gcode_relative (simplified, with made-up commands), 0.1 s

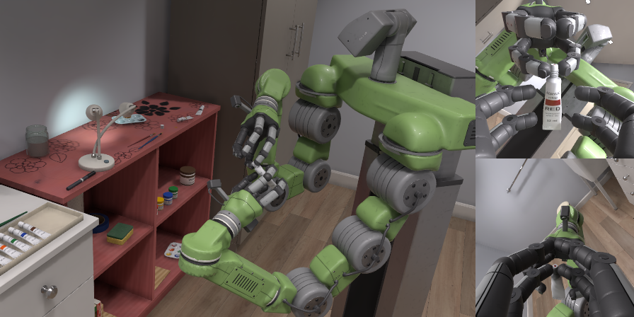R 390 53 1070, 52 75 -41, 33 -62 -72, 0, tips 18 -7 146, 18 7 146, -18 11 147, -18 -9 147. L 347 77 1031, -78 -51 37, -20 76 62, 41, tips 18 29 130, 18 -28 130, -18 -28 130, -18 28 130. Camera 832 1010 1534, -36 -84 -41, -93 36 9

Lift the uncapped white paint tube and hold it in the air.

T1 G91 G1 X0.0 Y0.0 Z0.0 A0.0 B0.0 C0.0 S0.3
T2 G91 G1 X0.0 Y0.0 Z0.0 A0.0 B-0.4 C0.7 S28.9
